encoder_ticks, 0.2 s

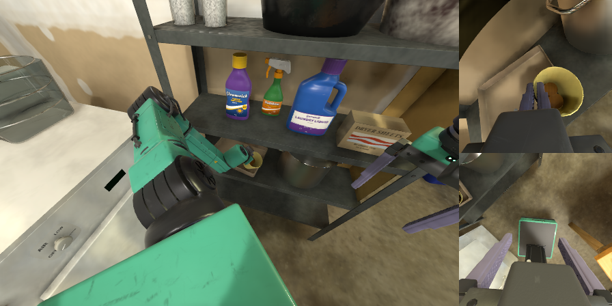R joints 120 11 -96 74 -61 98 -117, 388 47 443, 0 0 -100, 0 -100 0, 80. L joints 28 95 -85 113 -11 -43 97, 415 470 138, 61 41 -68, 21 -91 -36, 4. Torso joints 667. Camera 89 71 707, 31 59 -74, 89 -46 0
3415,2176,950,2891,1349,3159,719,80,2370,3128,1083,3334,1922,1560,3153,4,667

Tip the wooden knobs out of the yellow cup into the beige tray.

3415,2176,950,2892,1349,3159,719,80,2360,3083,1082,3240,1894,1540,3137,0,667
